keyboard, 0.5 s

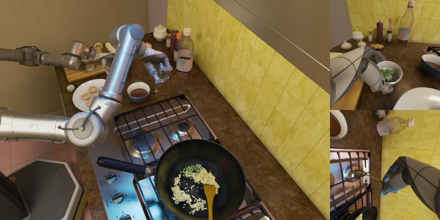R 4 656 716, 45 70 -55, 60 22 77, 0, tips 18 40 122, 20 56 124, 7 47 72, -11 45 64. L -245 873 1026, 51 76 -40, -72 12 -68, 75, tips 11 -5 134, 26 -100 135, 7 -94 135, -11 -47 60. Camera 1814, 1 76 65, 100 -1 0

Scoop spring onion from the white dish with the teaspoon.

R> a55 f12 w100 i6 q9 j1 L> x15
